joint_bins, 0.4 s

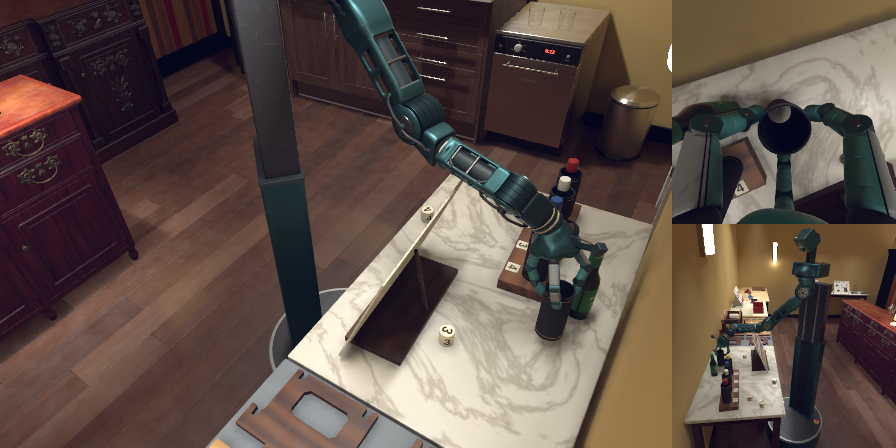R joints 62 36 48 39 -49 97, 391 -515 137, 7 -35 -93, -99 5 -9, 53, tips 0 -35 152, 30 17 152, -30 17 152. Torso joints 830. Base. Camera -140 -1142 946, 10 76 -64, 98 -19 -7

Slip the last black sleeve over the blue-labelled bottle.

122 124 200 105 68 174 67 128 128 128 128 128 128 128 128 128 128 128 128 128
